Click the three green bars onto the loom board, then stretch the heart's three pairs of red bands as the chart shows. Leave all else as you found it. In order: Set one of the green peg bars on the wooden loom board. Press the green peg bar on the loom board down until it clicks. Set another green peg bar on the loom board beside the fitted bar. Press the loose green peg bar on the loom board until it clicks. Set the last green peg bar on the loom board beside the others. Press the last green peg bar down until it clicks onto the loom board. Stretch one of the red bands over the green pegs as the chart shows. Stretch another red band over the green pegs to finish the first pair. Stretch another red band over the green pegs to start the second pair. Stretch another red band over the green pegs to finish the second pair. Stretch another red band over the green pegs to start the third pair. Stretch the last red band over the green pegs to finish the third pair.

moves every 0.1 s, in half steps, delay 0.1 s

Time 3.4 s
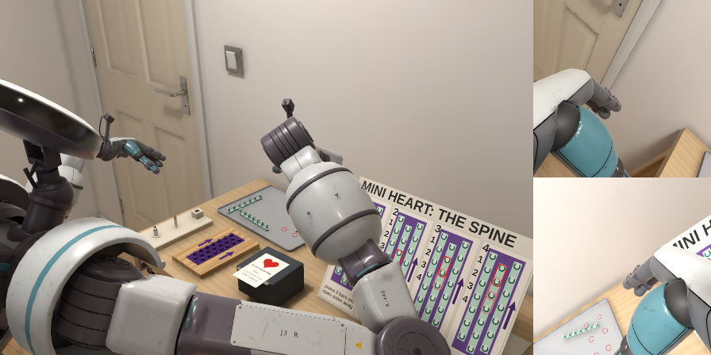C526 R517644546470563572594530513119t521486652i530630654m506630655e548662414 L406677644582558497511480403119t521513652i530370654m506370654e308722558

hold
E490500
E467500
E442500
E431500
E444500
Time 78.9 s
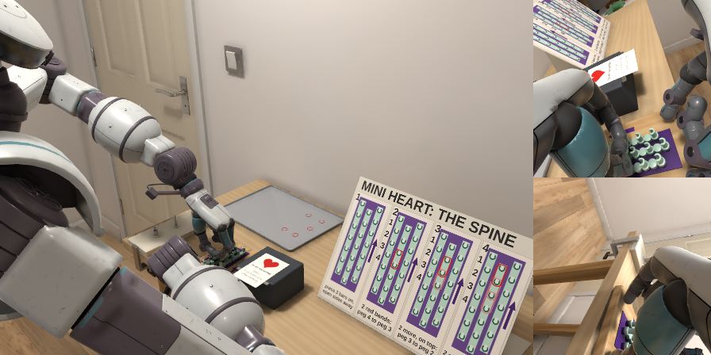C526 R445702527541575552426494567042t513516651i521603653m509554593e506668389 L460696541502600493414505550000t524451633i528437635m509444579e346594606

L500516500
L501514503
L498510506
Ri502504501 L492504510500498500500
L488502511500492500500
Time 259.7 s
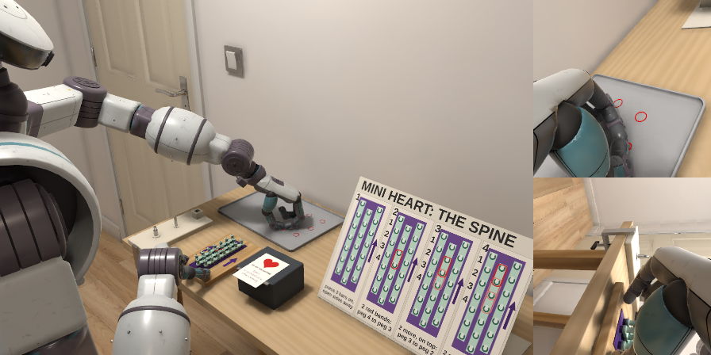C526 R443702539551562560428493569043t513515651i521603653m508555593e437707385 L505709592503599490401502489000t525452632i530438634m509447589e371611604

L501478503t499495499i498503499m500500496
L501476503t499498499i497501499m500500496
L501486503
Lm500499499
Ri505495501
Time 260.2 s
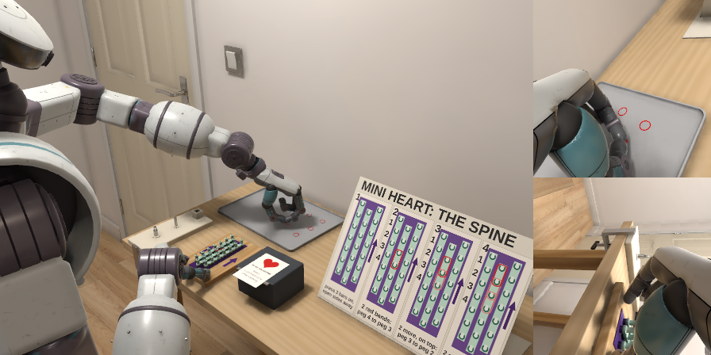C526 R443702539551562560428493569043t513515651i521603653m508555593e438707385 L505703592503599490401502489000t523452633i528437635m509446583e370609604

Rt512503501 Lm500499501
Ri505494501
L496494499500504500500m500500501
L482472485500514500500m500500501
L462456470500524500500
L445460456501530498500e451472506
L432474445501532498500
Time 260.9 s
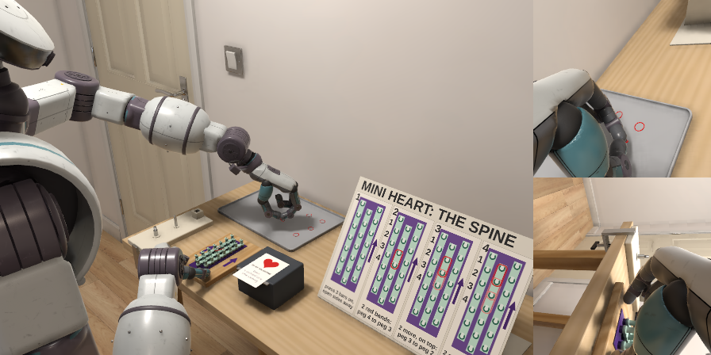C526 R443702539551562560428493569043t513515651i521603653m508555593e438707385 L500698589503600490400503499000t523452633i528437635m509446585e365607605

L428490439501534498500
L422502437500534500500
L422504437500534500500e446494498
L425502436501534498500e448492497
Rt512504502 L426502439501532498500e449496495
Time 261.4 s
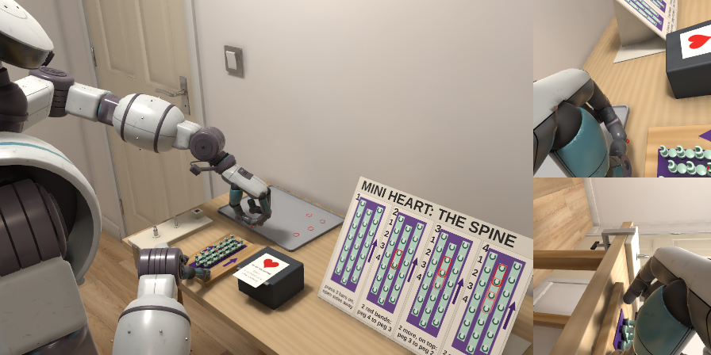C526 R443702539551562560428493569043t513515651i521603653m508555593e438707385 L480694572502600492405504530000t523452633i528437635m509446585e349604605

L432504445500530500500e458500494
L447506456499524502500e470500496
L465506471499516502500
L483504488
hold
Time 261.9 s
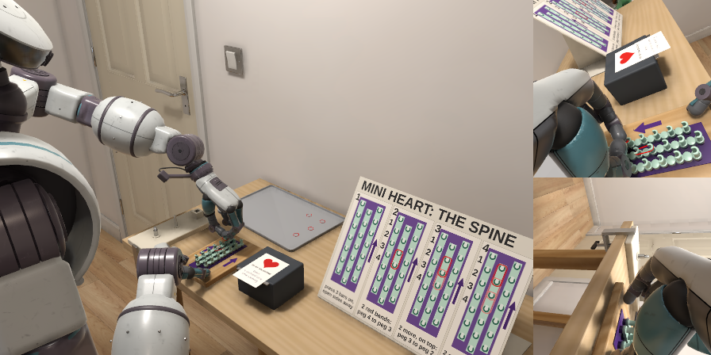C526 R443702538551562560428493569043t513516652i521603653m508555593e437707385 L464694559502600494414505551000t523452633i528437635m509446585e339603604

Rt512503500
hold
Rt512502500
L502506501
L503512497
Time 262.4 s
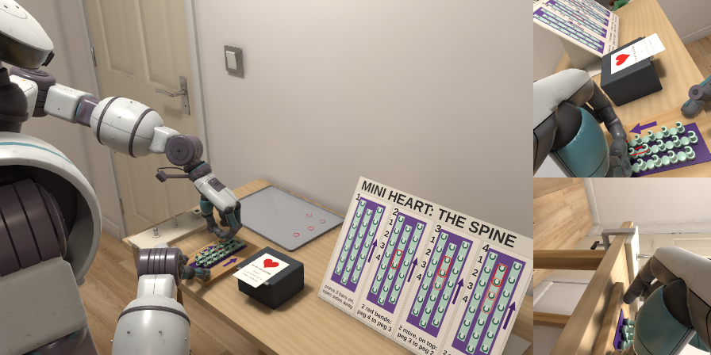C526 R443702539551562560428493569043t513515651i521603653m508555593e437707385 L463694559502600493415505552000t523452633i528437635m509446585e338603604

Ri506495501 L506518496498502499500
L504522499
L499524502
L499520504
L497514508
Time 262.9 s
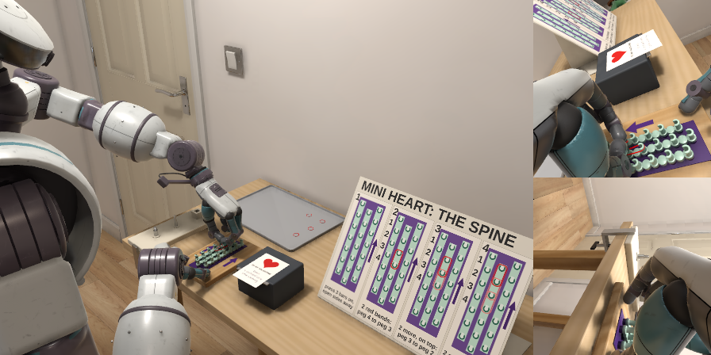C526 R443702539551562560428493569043t513515651i521603653m508555593e438707385 L464698557502600493415505553000t523452633i528437635m509446585e340605604

L494508511
Ri505495500 L492504512
L492502512
L490504511
L489504513
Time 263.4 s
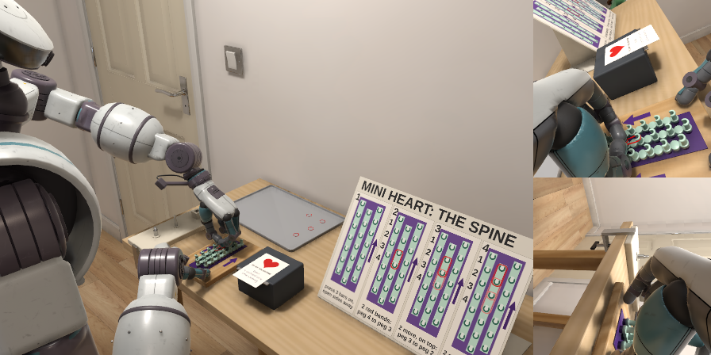C526 R443702539551562560428493569043t513515651i521603653m508555593e438707385 L462699559502600493415505553000t523452633i528437635m509446585e338605604

L488504515
L488504515
L491504514
L495504509
hold
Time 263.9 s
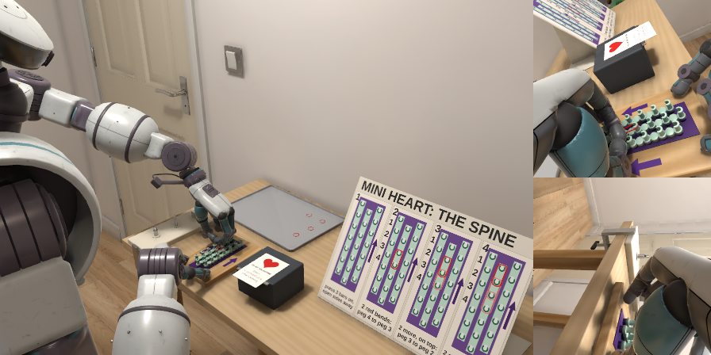C526 R443702539551562560428493569043t513515651i521603653m508555593e437707385 L459700562502600493415506553000t523452633i528436635m509446585e334605603

Lt501498500
hold
L501502504t501496498i501506497m500500501
L504500506t502493497i502508496
L508500503500498500500i502509495
Ri505494501 L509500499m500500499
L506500494t502492496i501509495m500500498
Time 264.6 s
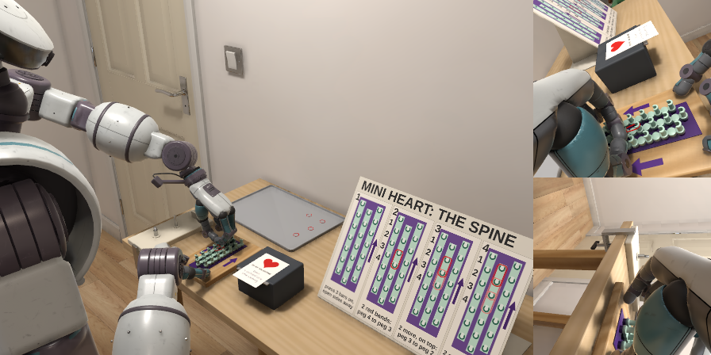C526 R443702539551562560428493569043t513515651i521603653m508555593e437707385 L459700562502600493415505552000t524451633i529437635m509446586e334605603

Rt511503501 L504500489t501492496m500500497e508494503
L501500485m500500496
L498500482
L497496484m500499497
L499496485m500499498
